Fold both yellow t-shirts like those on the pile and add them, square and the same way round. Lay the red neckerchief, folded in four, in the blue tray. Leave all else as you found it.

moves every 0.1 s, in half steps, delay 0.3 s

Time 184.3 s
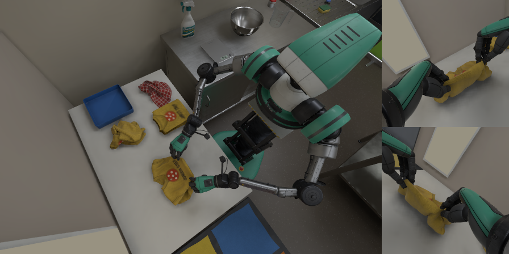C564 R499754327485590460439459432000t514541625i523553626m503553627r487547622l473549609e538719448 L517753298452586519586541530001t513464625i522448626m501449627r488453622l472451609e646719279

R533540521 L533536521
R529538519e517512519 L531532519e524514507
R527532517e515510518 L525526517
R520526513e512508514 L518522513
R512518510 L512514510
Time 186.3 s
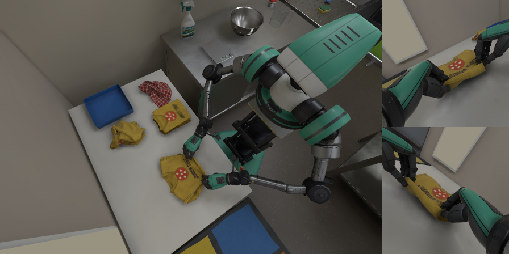C564 R515770331485590460440459431000t514541625i523553626m503553627r487547622l473549609e546727453 L533767302451585519585542530001t513464625i522448626m501449627r488453622l472451609e660724282

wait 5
R500498500t504526488i497488494m501493495r499504500l498504501 L500498500t505472488i498513494m503508495r499495500l499496501
R500498500500500502500t502503497i498506500m501507498r499517502l497513501 Lt503493496i499496499m503494498r499488501l497487502
R500496500t502483500i499516500m501521501r499526502l499523500 L500496500t502511500i500482500m502485499r499479501l500479501
R502496500t502477500i499518499m501515499r500516500l501520500 L500496500t501517500i499483500m501485499r500478501
R502494500t501479501i499515499m500512499r501507498l502511499 L500494500t500518501i498483499m501486499r501487499l502491499
R500494500t500491500i499506500m500504499r501504498l501505499 L502494500t500508500i499493499r501494499l501493499
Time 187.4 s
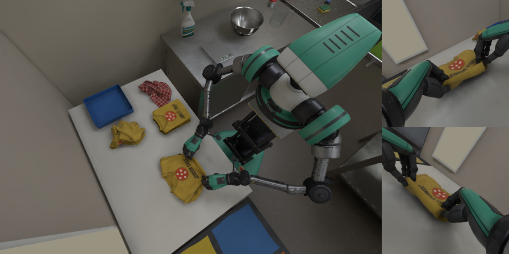C564 R515770331484590460440459431000t513542624i522555626m504555626r487553623l471554610e546727453 L533767302451585519586542530003t514463624i523446626m502445627r487448622l470445610e660724282

Rt500498500i500501500 Li499498500l501495499
R500498500 L500498500t500499500i500501500
R500498500
hold
hold
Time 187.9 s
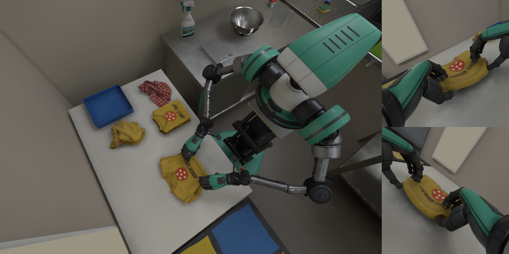C564 R516768331484590460440459431038t515520624i521573625m504573626r487573622l472575609e546727453 L533765302451585519585542530039t515480624i521426625m504427625r487427622l472425609e660724281

hold
R506482508 L510482500
R508462514 L518462497
R507446518500502498500 L522446491
R499440516502502496500 L518442485498500498500
R478446505510502496500 L499450474494500488500
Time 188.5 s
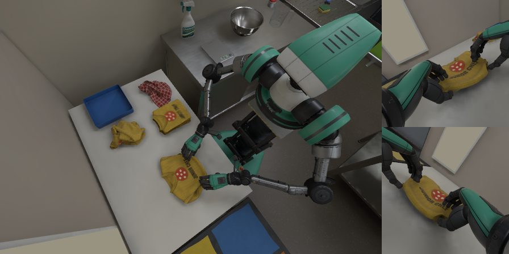C564 R516765332484590460440459431038t515520624i521573625m504573626r487574622l472575609e545726455 L535762302451585519585542531038t515480625i521427625m504427625r487427622l473424609e662722280

R454458490516502495500 L475458463489500480500
R429468474520502493500e456464449 L452466450487498476500
R415474467520502493500e458464437 L440474444487498476500
R413480465518502493500e466470431 L438482444487496476500
R421490465516502495500e474478429 L440490448487496478500
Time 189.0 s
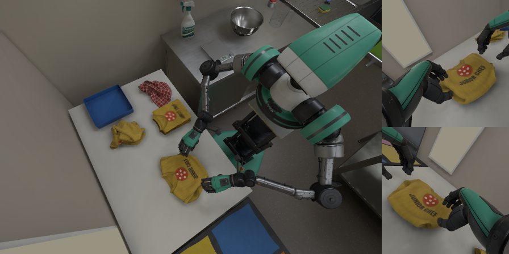C564 R508753332487594469437468429038t515520624i521573625m504573626r487574622l472575609e538718451 L533750293461591513590534529038t515479625i521427625m504427625r487427622l473424609e656712274

R427498466514502498500 L444498450487498482500
R429506466512502498500 L446506452487498484500
R435514468510502498500 L451514458488496486500
R445518472510502498500 L455518463490496490500
R459518479508502500500 L465516473492498492500
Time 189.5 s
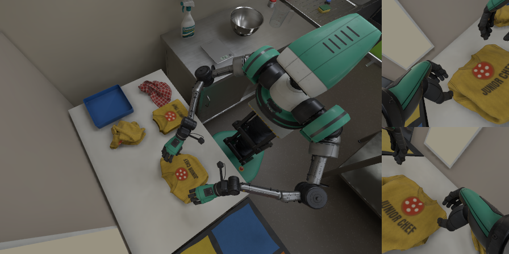C564 R488751323492598483435482426038t515520624i521573625m504573626r487574622l472575609e531712432 L518748279479598502594519528038t515479625i521427625m504427625r487427622l473424609e636707275

R471514485 L477512481494498494500e468490513
R486508492 L490506490
hold
hold
hold
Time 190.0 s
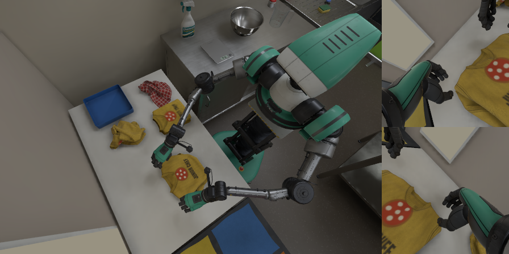C564 R478755318493599489435487425038t515520624i521573625m504573626r487574622l472575609e531709420 L510752272487599496595514529038t515479625i521427625m504427625r487427622l473424609e625705279

R498504502500504496500t500503500i500498500m500498500r500498500l500498500 L494504502504498500500t500498500i500502500m500502500r500502499l500502500
R494508504500508490500t500506499m500498499 L486508506508494498500t500494499m500501500
R490512504498514486500t500502500m500498500 L480512511514488498500t500498500m500502500r500501500
R490514504495518484500 L476516513518484497500
R492518504495520482500 L478522513520484495500
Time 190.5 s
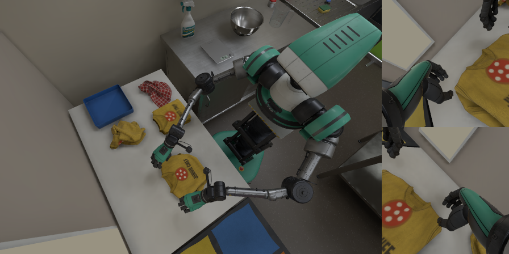C564 R478756318496599489432489427034t515523624i521571625m504572625r487572622l472574609e532710419 L509753273487599499594513531034t515477624i521428625m504428625r488428621l472426609e623706280

R492522504495520480500 L482522511520484495500
R494524502495520482500 L486522506518486497500
R496526500495516484500 L492526504516488497500
R498528502498510490500 L496530502
R500530500 L498530502502496500500
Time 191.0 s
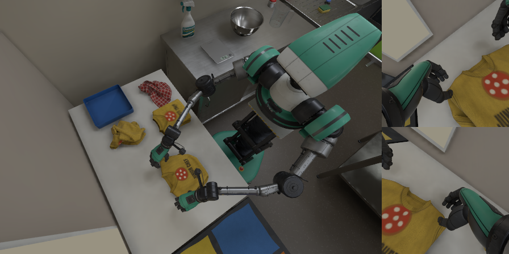C564 R476762319510598485420499440033t515523624i521571625m504571626r487572621l472573609e533711416 L504758276490598514589503545033t515477625i521429625m504429625r488428622l472426609e616707286

R500530500 L500530500
R500528500 L500528502
R502524500 L500524502
R502516498 L500516500
R500508500
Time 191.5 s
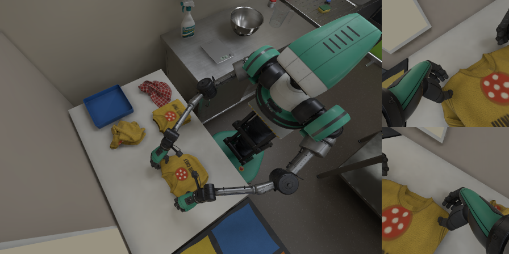C564 R476769319514598484417502444033t515523624i521571625m504571626r487572621l472573609e535713413 L503767277490598518587500549033t515477625i521429625m504429625r488428622l472426609e614710289

L500502500
hold
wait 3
R502502502t500504500i500495500m500494500r500495500l500495500 L502500502t500495500i500504500m500505500r500505500l500505500
L502502502
R502504502498500502500t500504500i500495500m500494500r500495500l500495500 L502504502t500495500i500504500m500505500r500505500l500505500
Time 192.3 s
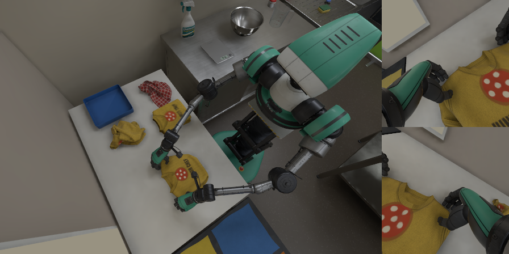C564 R476772319514598484417502444033t515523624i521571625m504571626r487572621l472573609e535713412 L503769277490598518587500549033t515477625i521429625m504429625r488428622l472426609e613711290

R502504500t500504500i500495500m500494500r500495500l500495500 L502504502t500495500i500504500m500505500r500505500l500505500
Rt499504500i500495500m500494500r500495500l500494500 Lt500495500i500504500m500505500r500505500l500505500
Rt499504500i500495500m500494500r500495500l501494500 Lt500495500i500504500m500505500r500506500l500505500
Rt500504500i500495500m500494500r500495500l501494500 Lt500495500i500504500m500505500r500506500l500505500
Rt500504500i500495500m500494500r500495500l500494500 Lt500495500i500504500m500505500r500506500l500505500
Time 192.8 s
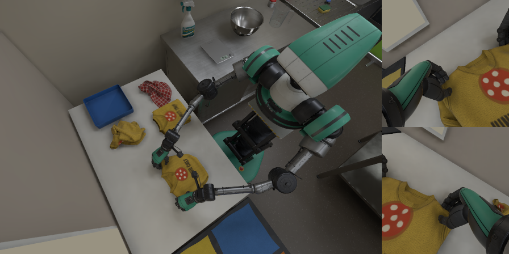C564 R477773319513598483417501444019t516528624i521564625m504562626r487564622l472566609e535714414 L503770277490598518587500549020t515470625i521435625m504437625r488436622l472434609e614711290

Rt500505500i500494500m500494500r500495500l500494500 Lt500495500i500505500m500505500r500506500l500505500
Rt500505500i500494500m500494499r500495500l500494500 L500500500502500500500t500495500i500505500m500505500r500506500l500505500
Rt500505500i500494500m500494499r500495500l500494500 Lt500495500i500505500m500505500r500506500l500505500
Rt500506499i500494499m500494499r500495500l500494500 Lt499494500i500505500m500505500r500506500l500505500
Rt500507499i500493498r500495500 Lt499494500i500505500m500505500r500505499l501505500
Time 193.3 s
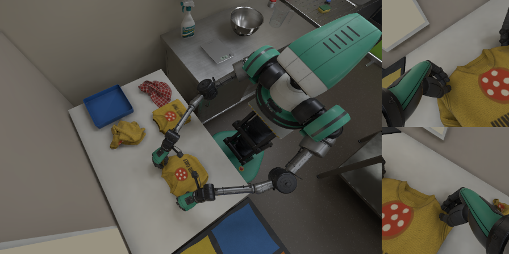C564 R477773319513598483417501444005t515534625i521555626m504553626r487556622l472556610e535714413 L503770277490598518587500549005t515463625i521442625m504444625r487445622l472442609e614711290

Rt499507499r500495500 Lt500494500i500506500m500506500l501505500
Rt500509497 Li500506499
Rt501521492i498489496m501493497 Lt500494498i500503499m500502499
Rt503532485i497482492m501490494 Lt502481494i499509497m500505497
Rt503535483i498480491m501489494 Lt503470487i498515493m501508495
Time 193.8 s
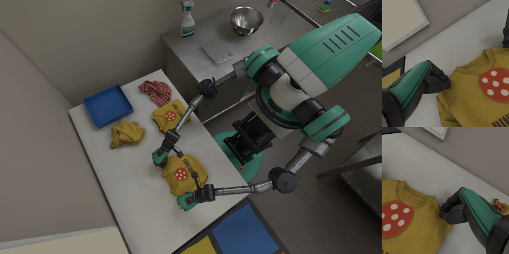C564 R477773319513598483417501444000t516537625i522551626m504549626r487548622l472549610e535714413 L503770277490598519587500549000t515458626i521448626m504452627r487453621l473450609e614711290

Lt505462481i498518491m501510494
Li500520491
Ri498481491m503491495
Lt504468483
Rt502523490i499491496m502498498r500506501l499505500 L502496500t503481491i499512495m499502497r499494501l498494501
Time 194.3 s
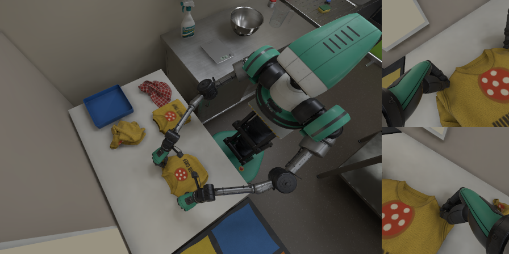C564 R477773319513598483417501444000t515538625i520550625m502547625r487547622l472549610e535714413 L503770277490598519587500549000t515452624i521446626m505452626r487453621l473451609e614711290

R500498500t500501498i500508500m501513500r499516501l498515501 L502492500t500507500i500495499m499488500r500487501l498487501
Rt499484500i500518500m500519500r499523500l499521500 L500488500t500525501i500485500m499478500r500477501l500479500
R500496500t500481500i500520499m501521500r500518500l500515500 L500484500t501521500i500484499m500482500r500484500l501482499
R500492500m501513500r501510499 L500482500t500519500m500488500r501492499
R500486500t500494500i500506500m501507500l501506499 L500480500r501495499l501495500
R500478500m500502500 L500480500i499498500r500496500
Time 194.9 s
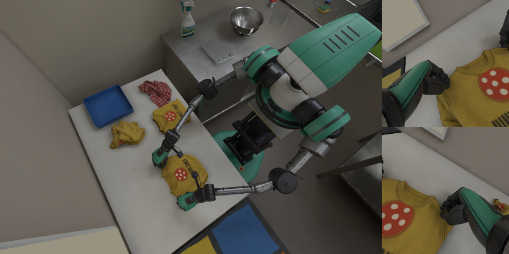C564 R477773319513598483417501444016t515531624i521562626m503562625r486566622l471567610e535714413 L503768277490598519587500549015t515466625i521436626m504435626r487435622l471433610e614710290

R502472500 L500480500l500499500
R500472502 L500484500
R500476502e490488506 L500488500
R500484500
hold
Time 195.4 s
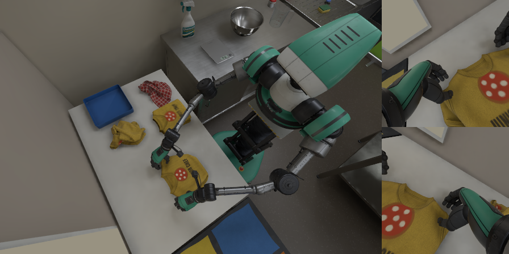C564 R477769319513598483417501444036t515521624i521572625m504572625r487572622l472574609e535713414 L503764277490598519587500549036t515478624i521428626m504428626r487428622l473426610e615709288

hold
hold
hold
R504498504504498502500 L506498504496496498500
R508498508506496506500 L512498508492492496500e510494490
R512498512510494510500 L518498509486486492500
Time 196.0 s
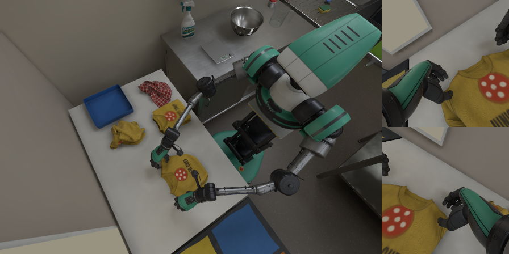C564 R477765319513598483417501444036t515521624i521572625m504572625r487572622l472575609e533712415 L503762277490598519587500549036t515479624i521428626m504428626r487427622l472426609e615709288

R517500515512494510500 L522498509484482493500
R517506515510494508500 L520504509488484494500
R512514512506496504500 L518514507492490496500
R506524508 L512522506
R504528504 L506528502
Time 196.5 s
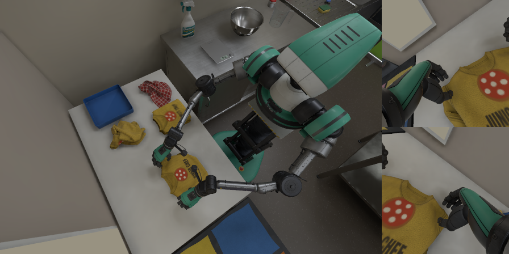C564 R479765322507599491420500441036t515521624i521572625m504572625r487572622l472575609e533712418 L507762279492599508582501558036t515479624i521428626m504428626r487427622l472426609e617708286

R502526502 L502526500
R500522500 L500522502
R500516502 L500516500
R500512502 L502512500
R500506500 L502506500
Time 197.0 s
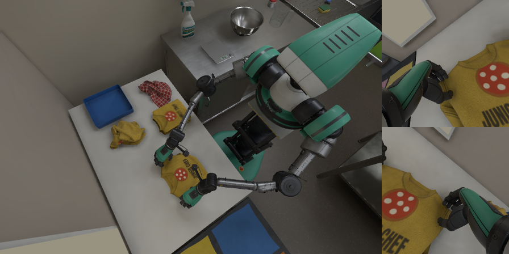C564 R480772323506600493420500440036t515521624i521572625m504572625r487572622l472575609e534714419 L509769279494600506580502560036t515479624i521428626m504428626r487427622l472426609e618711287

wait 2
L500500500
hold
R500502500 L500502500
R500504500 L500504500
R502506500t500501500 L500506500t500499500
L500506500
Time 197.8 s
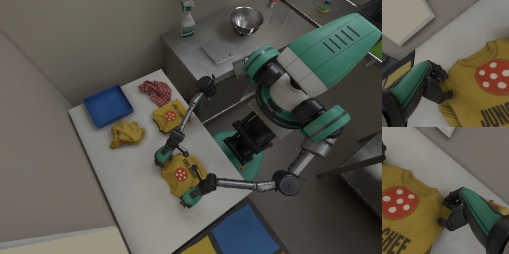C564 R480774323506600493420500440036t515521624i521572625m504572625r487572622l472575609e535715419 L509771279494600506580502560036t515479624i521428626m504428626r487427622l472426609e618712288

R500504500 L500506500
hold
R500506498 L500506500
hold
R500506500 L500508500
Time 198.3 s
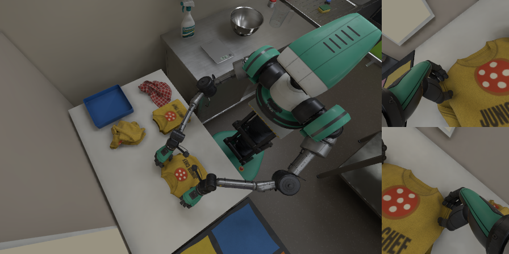C564 R481774323506600492420500440035t515522624i521572625m504572625r487572622l472575609e535715418 L509771279494600506580502560035t515478624i521428626m504428626r487427622l472426609e617712288

hold
Lm501500500
Lm501500499
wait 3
Rt500505500i500495500m500495500r500495500l500494500 Lt500495500i500506500m500503501r500505500l500505500
hold
R500508500i500495500m500495500r500495500l500495500 Lt500495500i500506500m499504501r500506500l500505500
Rt500504500i500495500m500495500r500495500l500495500 Lt500495500i500506500m499505500r500506500l500505500
